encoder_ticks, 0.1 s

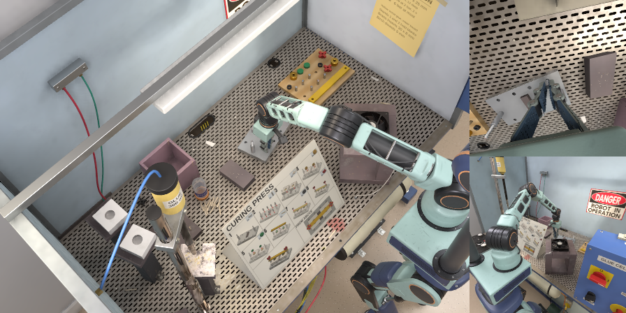R joints -29 60 -30 77 36 46 -16, 645 119 66, 10 1 -99, -10 99 0, 8. Torso joints 374. Base. Camera -116 819 1746, 42 -30 -86, -70 -71 -9
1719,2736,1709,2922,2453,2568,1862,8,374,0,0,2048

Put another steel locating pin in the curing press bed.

1722,2746,1716,2921,2456,2557,1859,0,374,0,0,2048
